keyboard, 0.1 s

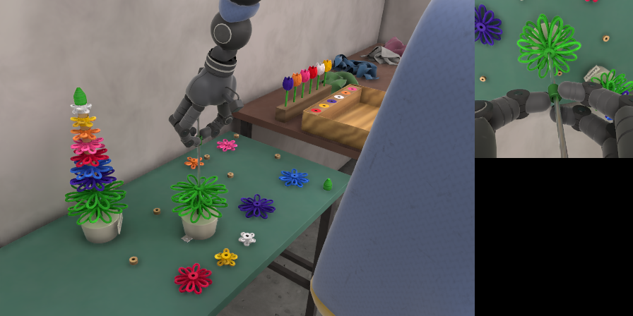R -78 421 835, -27 95 16, -76 -11 -64, 3, tips 0 -15 159, 15 14 161, -15 6 158. Camera 674, 1 49 87, 100 -3 0

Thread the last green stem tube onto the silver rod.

> f21 x3
